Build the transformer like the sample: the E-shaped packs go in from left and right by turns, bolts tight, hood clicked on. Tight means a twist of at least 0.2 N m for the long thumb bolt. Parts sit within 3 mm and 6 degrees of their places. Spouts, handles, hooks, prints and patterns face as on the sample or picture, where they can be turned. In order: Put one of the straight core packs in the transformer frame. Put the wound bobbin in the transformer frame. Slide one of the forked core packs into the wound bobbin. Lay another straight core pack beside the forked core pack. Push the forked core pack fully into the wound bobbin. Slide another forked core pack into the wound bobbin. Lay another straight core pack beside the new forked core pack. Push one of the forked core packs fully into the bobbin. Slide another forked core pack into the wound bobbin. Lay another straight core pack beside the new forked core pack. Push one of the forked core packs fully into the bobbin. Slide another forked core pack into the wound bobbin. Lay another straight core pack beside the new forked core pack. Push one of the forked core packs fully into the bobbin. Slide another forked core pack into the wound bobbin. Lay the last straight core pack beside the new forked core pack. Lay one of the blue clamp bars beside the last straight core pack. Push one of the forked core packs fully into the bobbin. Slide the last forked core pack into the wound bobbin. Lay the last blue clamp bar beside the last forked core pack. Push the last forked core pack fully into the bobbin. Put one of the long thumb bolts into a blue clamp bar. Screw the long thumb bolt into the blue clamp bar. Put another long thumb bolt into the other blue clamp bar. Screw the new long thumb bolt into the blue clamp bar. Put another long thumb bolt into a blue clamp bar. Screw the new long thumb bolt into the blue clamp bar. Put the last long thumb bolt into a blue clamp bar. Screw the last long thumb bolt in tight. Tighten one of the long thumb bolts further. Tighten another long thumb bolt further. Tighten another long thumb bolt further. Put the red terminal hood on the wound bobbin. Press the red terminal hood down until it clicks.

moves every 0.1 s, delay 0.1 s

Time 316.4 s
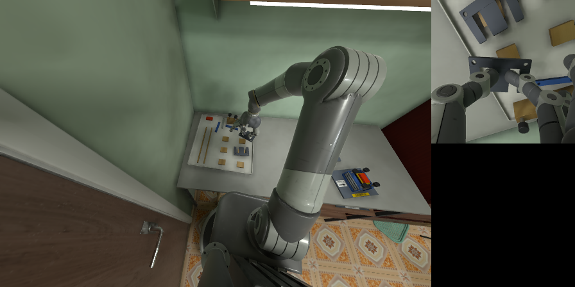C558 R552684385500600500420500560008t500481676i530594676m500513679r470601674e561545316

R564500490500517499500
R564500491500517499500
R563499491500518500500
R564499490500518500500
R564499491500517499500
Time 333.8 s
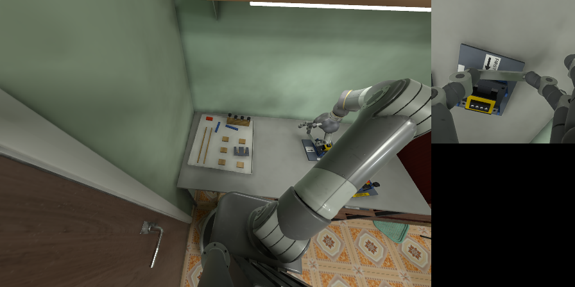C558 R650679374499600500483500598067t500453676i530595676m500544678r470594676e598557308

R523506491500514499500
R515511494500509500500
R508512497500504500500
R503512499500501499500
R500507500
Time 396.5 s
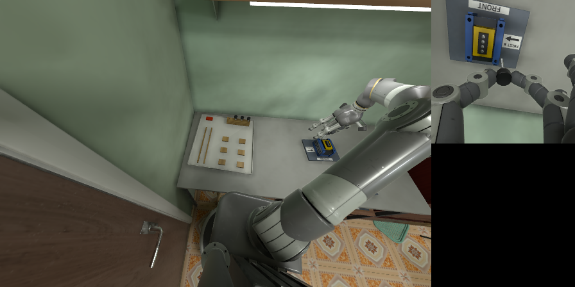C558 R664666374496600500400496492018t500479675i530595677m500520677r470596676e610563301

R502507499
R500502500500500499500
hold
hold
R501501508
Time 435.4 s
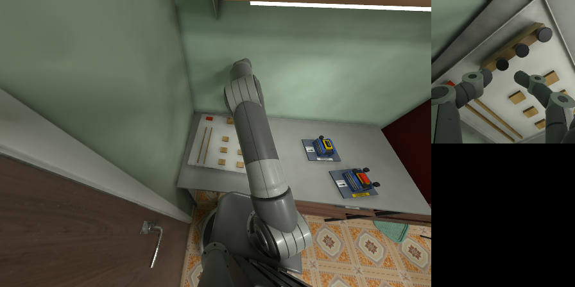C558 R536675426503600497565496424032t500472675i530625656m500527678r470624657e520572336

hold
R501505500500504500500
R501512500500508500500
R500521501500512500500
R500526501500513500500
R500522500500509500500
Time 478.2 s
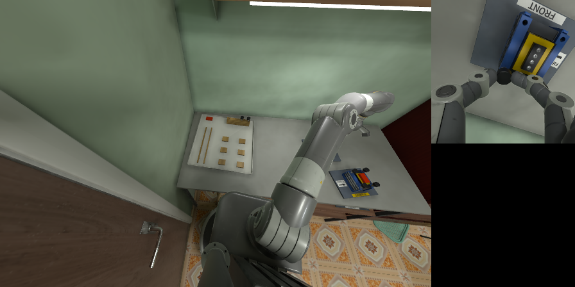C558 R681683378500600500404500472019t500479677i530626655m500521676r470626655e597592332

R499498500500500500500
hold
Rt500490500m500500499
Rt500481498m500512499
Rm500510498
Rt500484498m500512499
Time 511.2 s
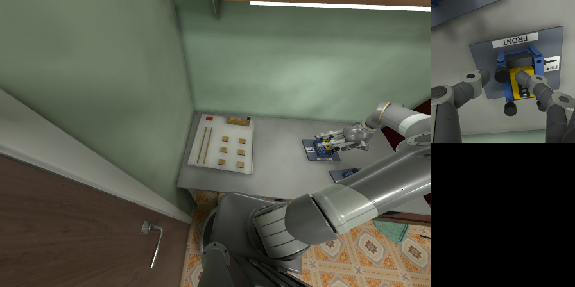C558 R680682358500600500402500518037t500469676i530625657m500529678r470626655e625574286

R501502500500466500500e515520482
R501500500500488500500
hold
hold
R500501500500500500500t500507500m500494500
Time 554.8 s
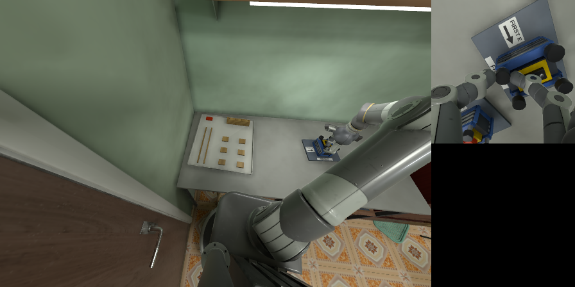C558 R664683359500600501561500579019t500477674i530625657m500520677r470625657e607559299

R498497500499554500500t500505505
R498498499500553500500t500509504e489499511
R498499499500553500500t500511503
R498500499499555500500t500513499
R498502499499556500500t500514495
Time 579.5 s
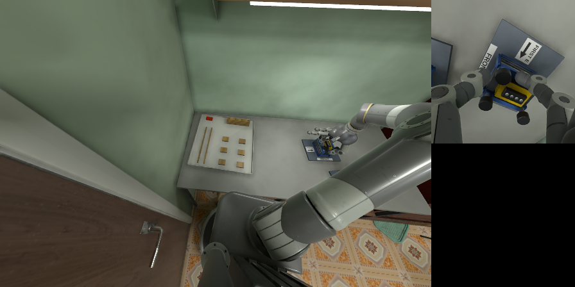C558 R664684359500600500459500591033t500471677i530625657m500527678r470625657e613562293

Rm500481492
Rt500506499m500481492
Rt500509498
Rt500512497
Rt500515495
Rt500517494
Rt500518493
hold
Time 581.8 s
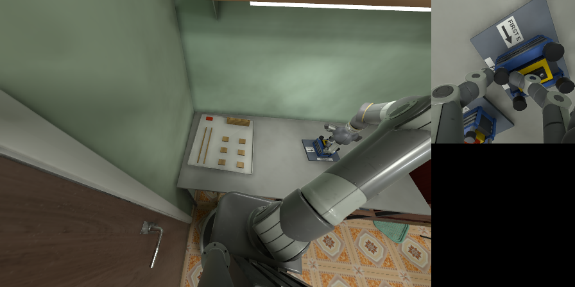C558 R665684359500600500564500577020t500475677i530625657m500518676r470625657e607560300

R500498498500550499500t500515494
R500498497499547499500e490498508
R500498498500529500500
R500498498500510500500t500504500
Rt500506500
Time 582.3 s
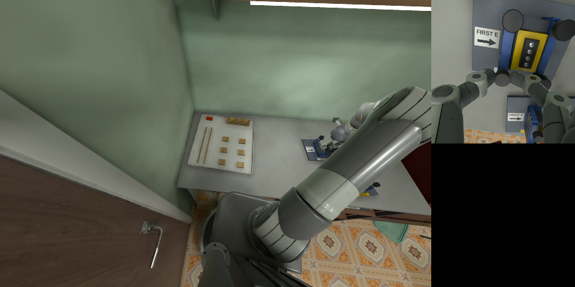C558 R665683360500600500600500505018t500477676i530625657m500519676r470625657e603560305

Rt500509500
R498499498500501500500t500508497i500499500m500496499r500499501
R498499498500508500500t500521490i500496503m500476490r500496503
R499500498500515500500t500533482i500493506m500459476r500493506
R500500498500518500500t500536480i500493506m500452469r500492507
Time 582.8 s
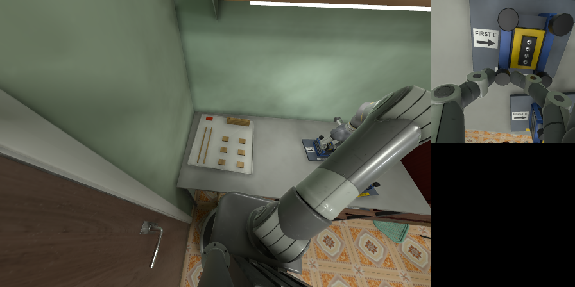C558 R665683360500600500600500497019t500478677i530621660m500519677r470623658e602559305

R500499498500521500500i500494504m500451470r500492506
R500499498499528500500i500495504r500492506
R500499499499535500500i500496503r500492506
R500499499500538500500r500492505
R499499498500539500500
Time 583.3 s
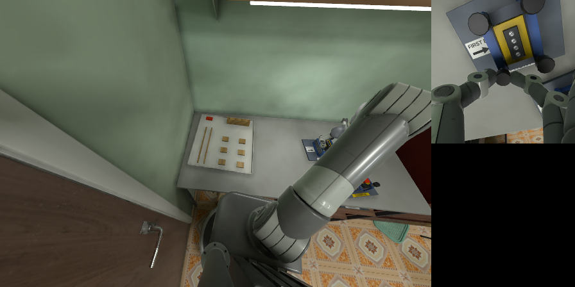C558 R665683359500600499587499451017t500479676i530609669m500519676r470612667e599560309

R499499499500537500500
R499499499500533500500t500534482i500499501r500495503
R499499499500522501500r500493503
R498499499500511501500
hold
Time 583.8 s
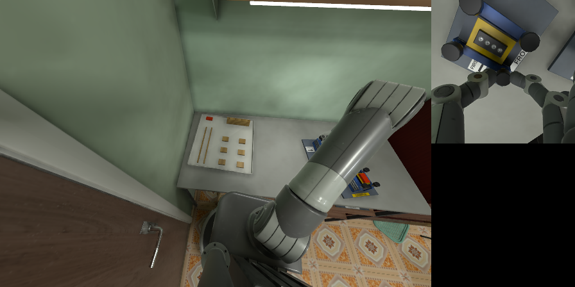C558 R665683359500600500543500410017t500479676i530608670m500519676r470602673e595561314

Rr500495502
hold
hold
R498499499500508500500
R498499499500515500500
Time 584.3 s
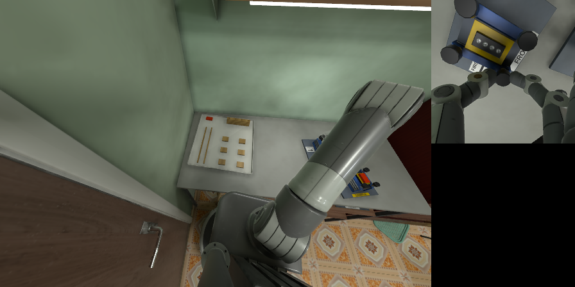C558 R665683359500600500540500408017t500479676i530608670m500519676r470595676e595561314

R497499499500516501500
R496499499500514501500
R495499499500510500500
R495499499500507500500
hold
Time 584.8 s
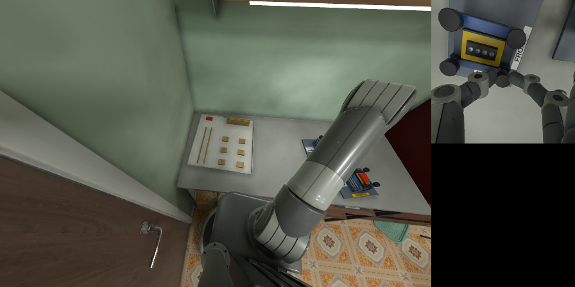C558 R666683359501600500517500401015t500479675i530608670m500518676r470595676e593562316

hold
Rt500511494i500507494m500475487r500508497
Rt500480499i500511492m500509498r500518490
Rt500482498i500513490r500520488
Rt500481498i500514489m500509498r500520487
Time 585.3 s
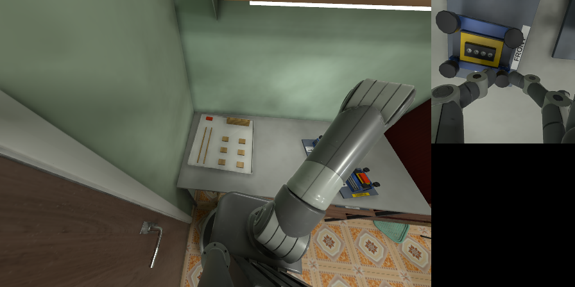C558 R666683359501600500514500401018t500476675i530613667m500517675r470602673e593562317

Rt500493500m500513500r500516488
Rt500503502m500506503r500511491
Rt500508502m500502504
Rr500503497
hold
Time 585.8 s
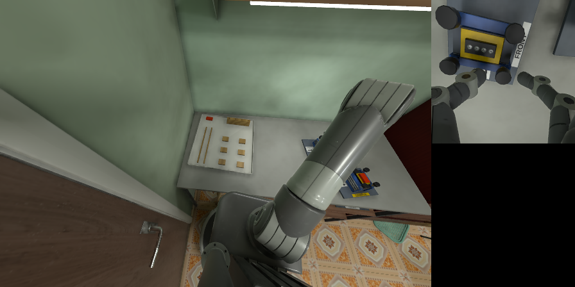C558 R665683359500600500513500401044t500464675i530626656m500531676r470625657e593561317

hold
hold
Rt500501500
hold
hold
R500500500
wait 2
R500492500
R500483500
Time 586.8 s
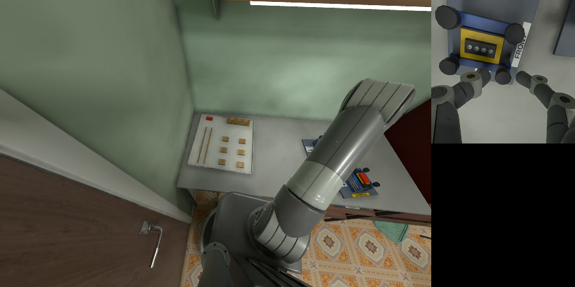C558 R665683359500600500514500401037t500469676i530626655m500529678r470626655e593561317

R500482500500496500500
R501487501500490500500
R504493504500478500500
R505497505500465501500e513501491
R505500506500455501500e517503489
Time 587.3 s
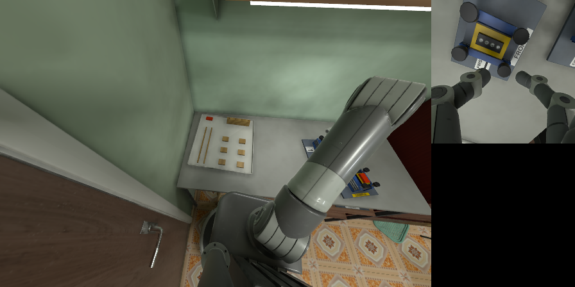C558 R666676360500600500539500408037t500469676i530626655m500529678r470626655e592558314

R507500507500449500500
R507500508500448500500
R506500508501448500500
R506500508501448500500
R507500507500448500500
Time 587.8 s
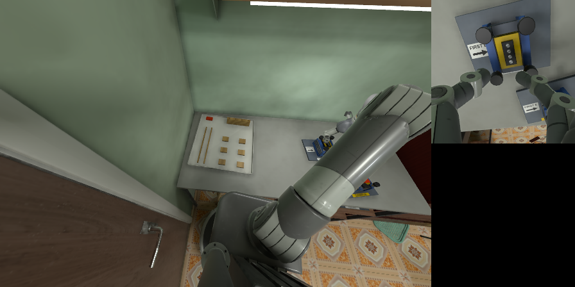C558 R669676364500600500598500481037t500469676i530626655m500529678r470626655e601561309

R507500508500448500500
R506500508500449500500
R506500507500449500500
R506500507500450500500
R506500507500451501500
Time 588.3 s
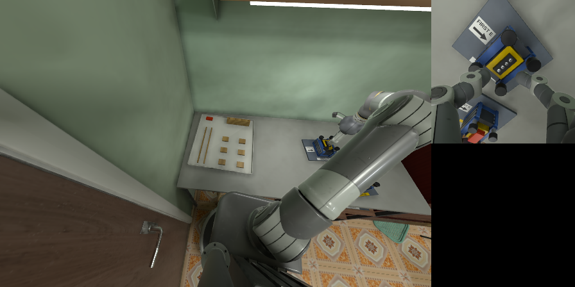C558 R673676369500600500569500573037t500469676i530626655m500529678r470626655e608566306

R506500507500451501500
R507500507500451500500
R506500507500452500500
R506500508501453500500e511512496
R506500507501453500500e511512496
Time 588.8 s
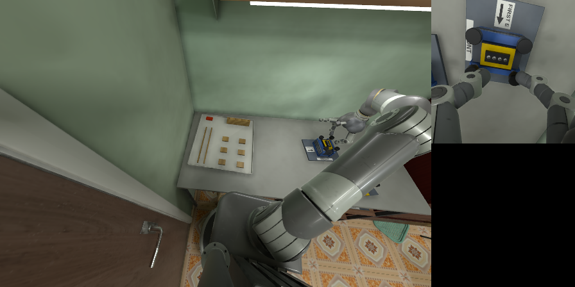C558 R676676373500600499481500598037t500469676i530626655m500529678r470626655e614572304

R506500506500453500500e508512499
R506500507500453500500
R506501507500453500500e510515498
R506500507500455500500e511517495
R506500506500459500500e510517496
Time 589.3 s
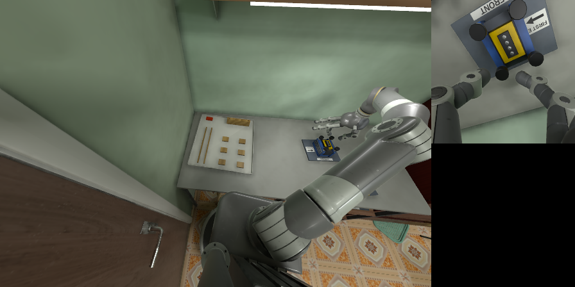C558 R680676376500600500410500544037t500469676i530626655m500529678r470626655e619580303

R504503505500467500500e506514499
R502508503500480500500
R501514501500491500500
R500517501
R500514500
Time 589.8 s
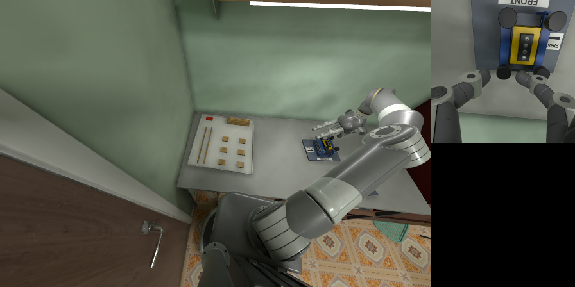C558 R682681378500600499400500502037t500469676i530626655m500529678r470626655e623587303

R500506500
hold
hold
Rt500510500m500489501
Rm500480493
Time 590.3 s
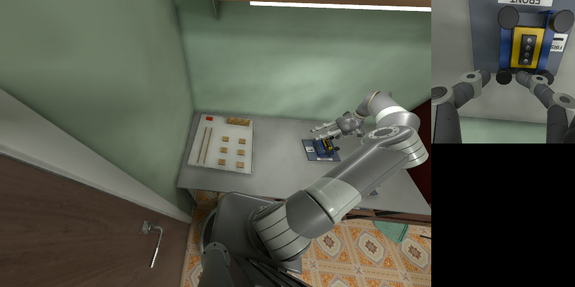C558 R682683378500600499400500503036t500469676i530626655m500529678r470626655e623589303

Rm500480493
R500500500m500480492
Rt500505500m500481492
Rt500507500
Rt500510499
Rt500513498
Rt500514496
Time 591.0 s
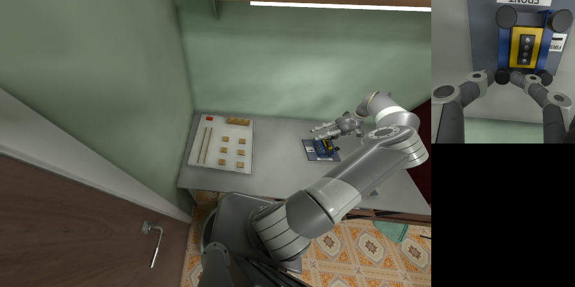C558 R681683378500600499400500503019t500477677i530626655m500519676r470626655e623589303

Rt500515494
hold
hold
R500499500500520500500
R500499500500541500500
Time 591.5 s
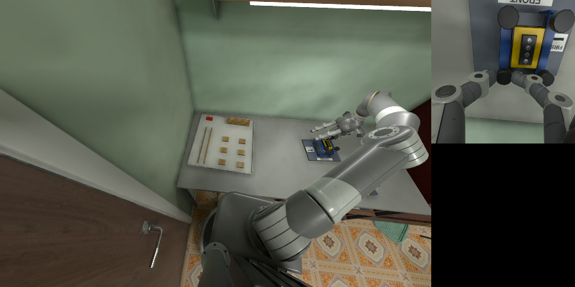C558 R682683378500600500400500507018t500479677i530626655m500521677r470626655e623589303

R499499500500547500500
R499499500500547499500
R499499500500548499500
R499500500500549500500e498498501
R500500500501549500500
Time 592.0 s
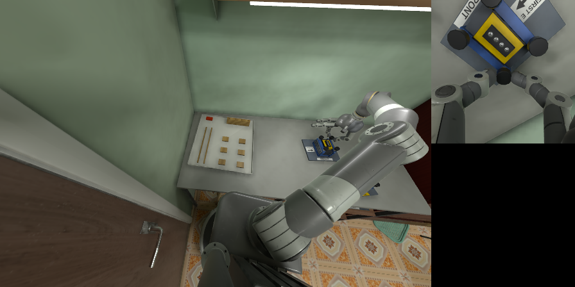C558 R681683378500600500445500584018t500479677i530626655m500521677r470626655e621586305

R500499500500549500500
R500499500500550500500
R500500500500549500500
R500499500500532500500
R500499500500512500500
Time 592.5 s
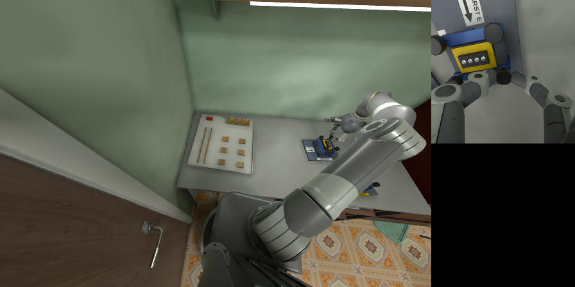C558 R681684378500600500533500595018t500479677i530626655m500521676r470626655e619585307

hold
hold
R500499500500507500500t500508497i500497503m500493499r500497503
R500499500500515500500t500522490i500493506m500474489r500494505
R500500500500517500500t500534482i500493506m500456475r500493506
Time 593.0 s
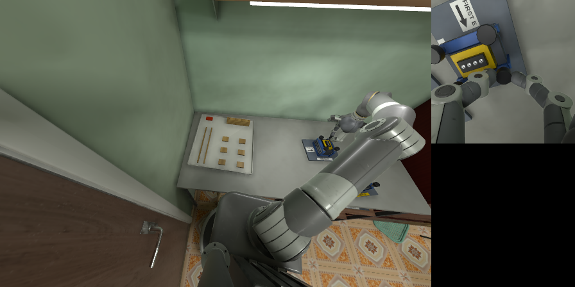C558 R681683378500600500544500590019t500479677i530625656m500521677r470625656e619585308

R500500500500518500500t500537479i500493506m500451469r500493506
R499499501500524500500i500492506m500451470r500492506
R499499501500530500500t500536480i500492506r500492506e498499501
R499499501500533500500i500492506r500492506
R500499502500534500500i500492505r500492505
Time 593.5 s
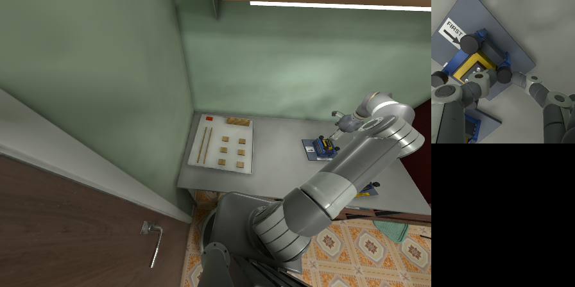C558 R681684378500600500579500562017t500480676i530613666m500520676r470614666e618584308

R500499502500534500500i500492505r500492505
R500499502500534500500i500492505m500452471r500492505
R500499502500534500500i500492504r500492505
R500499502500533499500r500492504
R501499502500531499500
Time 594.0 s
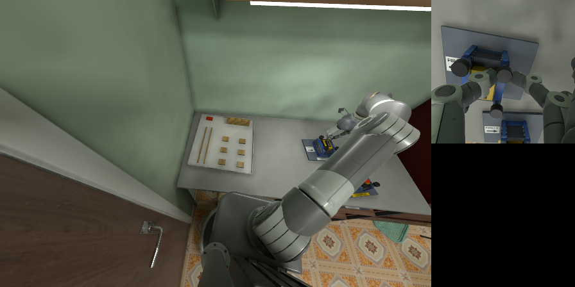C558 R681684378500600500600500503017t500480676i530601674m500520676r470602673e616584311

R501498504500528500500t500535481i500495502r500496502
R501498505500519500500m500454471r500496502e500502501
R502498505501509500500e502501499
hold
R503498506501501499500
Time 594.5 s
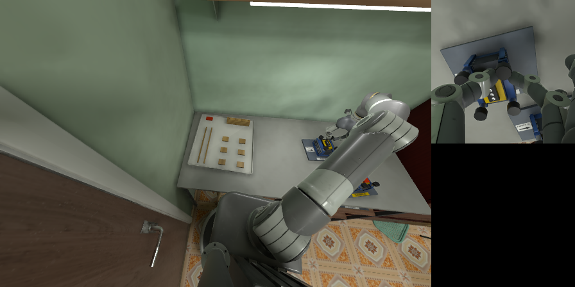C558 R681684377499600499595501468013t500481676i530595676m500517676r470595676e615583312

hold
hold
Rt500492499i500515492m500503498r500516491
Rt500481499i500520488m500509498r500520488
R502498507t500482498i500520488r500520488
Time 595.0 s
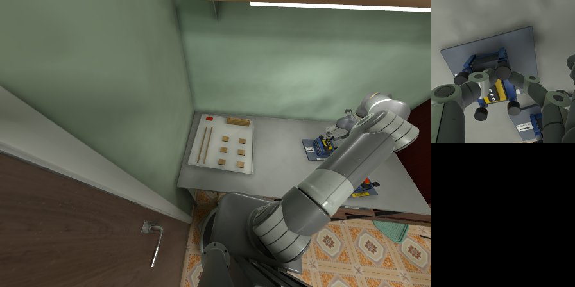C558 R681684377500600500594500467017t500478675i530602673m500518675r470602673e615583312

Rt500481498i500518487m500510498r500518487
Rt500496500i500513490m500509502r500514489
Rt500504501i500509493m500504503
Rt500508502m500500504
hold
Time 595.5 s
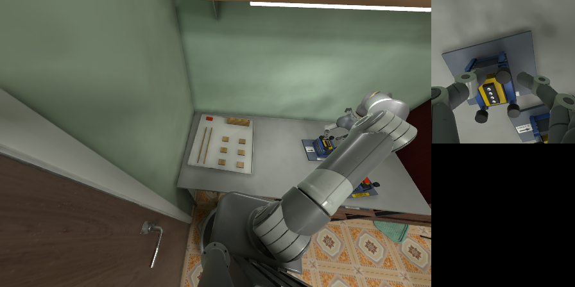C558 R681684378500600500594500467043t500464675i530626656m500531676r470625656e615583312

Rt500504501
Rm500499501
hold
hold
R500498500500478500500
R500496500500457500500
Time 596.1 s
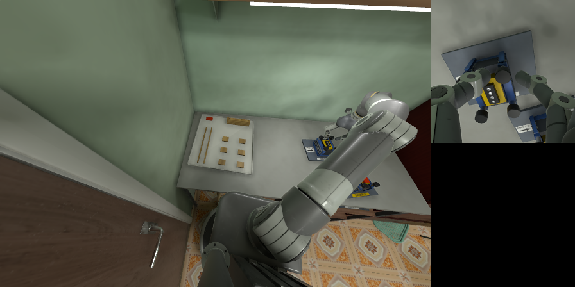C558 R681683378500600500596500472036t500469676i530624657m500529678r470626656e615583312

R500497500500450500500
R500499500500450500500
R500500500500449500500
R500500500500449500500
R500500500500450500500
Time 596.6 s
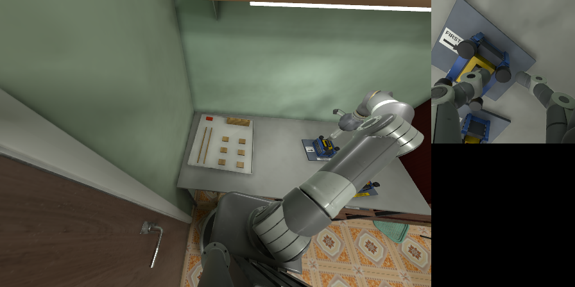C558 R681682378500600500577500564036t500469676i530624657m500529678r470626656e617584309

R500500500500452500500e506504495
R500500500500452500500
R500500500500452500500
R500500500500452500500
R500502500500452500500
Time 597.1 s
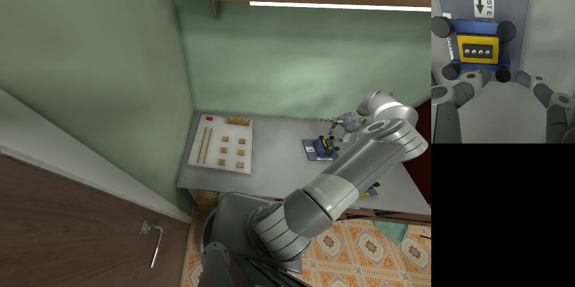C558 R681682379500600500493500600036t500469676i530624657m500529678r470626656e620585306

R500503500500452500500
R500503500500463500500e505505496
R500502500500483500500
hold
hold
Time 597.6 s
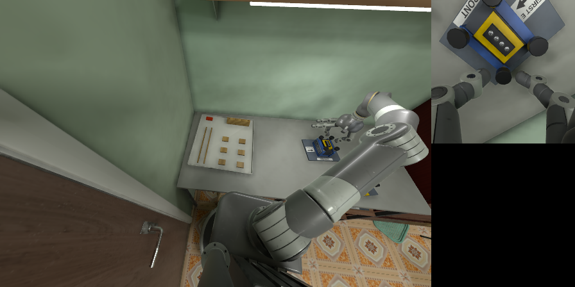C558 R681684378500600500436500577036t500469676i530624657m500529678r470626656e622587304

hold
Rt500510500m500487499
Rm500480493
Rm500480493
Rm500481492
Rt500507499m500481492
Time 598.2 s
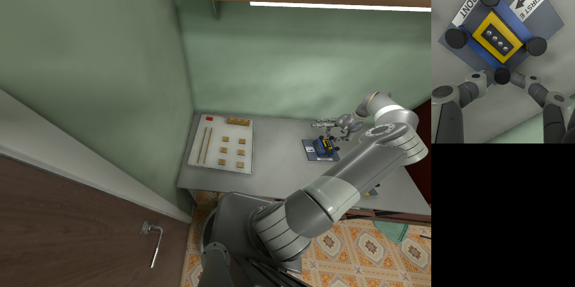C558 R681684379500600500437500577020t500476676i530624657m500519676r470626656e622587304

Rt500510499
Rt500513498
Rt500516496
Rt500517494
R500500500500500500500t500518492
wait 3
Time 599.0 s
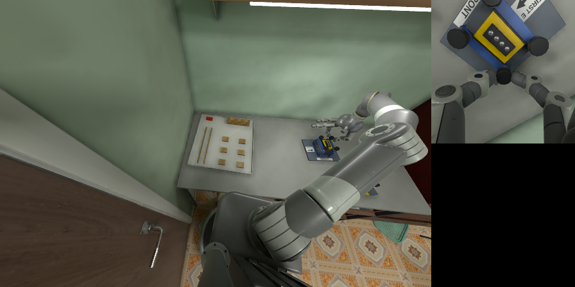C558 R682684378500600500437500578018t500479676i530624657m500521677r470626656e622587305

R499499500
R499499500500504500500t500514494i500499501m500483494r500496504
R499499500500511500500t500527487i500495504m500465483r500493506
R498499501500514500500t500537479i500491507m500451470r500493506
R498499501500514500500i500492507r500493506
R498498501500512500500t500536480i500492506r500492506
